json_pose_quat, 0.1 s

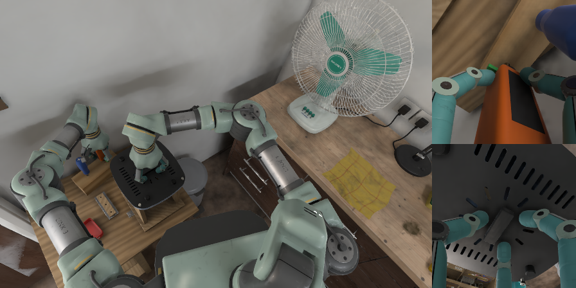R 429 145 289, 0 0 -100, -92 -39 0, 42, tips 0 -29 147, 25 14 147, -26 15 147. L 614 318 138, 0 -1 -100, -15 99 -1, 37, tips 0 29 145, 18 -9 145, -25 -16 146. Base. Camera 27 130 1066, 50 -25 -83, -26 -96 13
{"right": {"position": [0.429, 0.145, 0.289], "rotation": [0.000, -0.833, 0.553, 0.000], "gripper": 0.042, "thumb": [0.000, -0.029, 0.147], "index": [0.025, 0.014, 0.147], "middle": [-0.026, 0.015, 0.147]}, "left": {"position": [0.614, 0.318, 0.138], "rotation": [0.001, 0.075, -0.997, 0.003], "gripper": 0.037, "thumb": [0.000, 0.029, 0.145], "index": [0.018, -0.009, 0.145], "middle": [-0.025, -0.016, 0.146]}, "base": [0.000, 0.000, 0.000]}

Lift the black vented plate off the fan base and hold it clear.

{"right": {"position": [0.429, 0.144, 0.287], "rotation": [-0.001, -0.833, 0.553, 0.000], "gripper": 0.034, "thumb": [0.000, -0.024, 0.147], "index": [0.021, 0.012, 0.146], "middle": [-0.022, 0.012, 0.147]}, "left": {"position": [0.615, 0.318, 0.138], "gripper": 0.022, "thumb": [0.000, 0.023, 0.143], "index": [0.010, -0.005, 0.141], "middle": [-0.015, -0.010, 0.142]}}
